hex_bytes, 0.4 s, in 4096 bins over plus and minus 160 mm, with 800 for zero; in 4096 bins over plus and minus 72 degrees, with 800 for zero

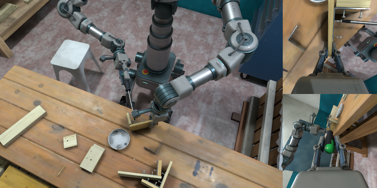R -61 777 544, 23 -1 -97, -38 92 -10, 30. L 59 796 333, -17 98 -4, -24 0 97, 8. Base. Camera 1574, 2 86 51, 100 -2 0

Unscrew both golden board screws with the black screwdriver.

7E67DC8038147FF296FFF800800800800800800FFF800800800
